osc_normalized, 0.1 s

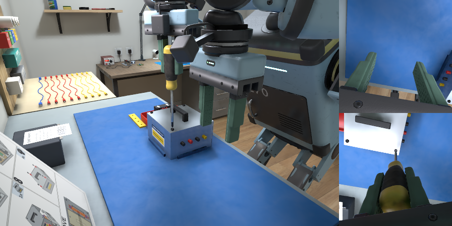R 524 27 258, -3 -1 -100, -41 91 1, 29. L 545 219 199, 0 0 -100, -1 -100 0, 55. Base. Camera 773 461 365, -44 -80 -40, -87 49 -1

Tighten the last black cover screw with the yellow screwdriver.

[0.000, 0.000, 0.000, 0.000, 0.000, 0.000, 1.00, 0.000, 0.000, 0.000, 0.000, 0.000, 0.000, 0.00, 0.000, 0.000, 0.000]
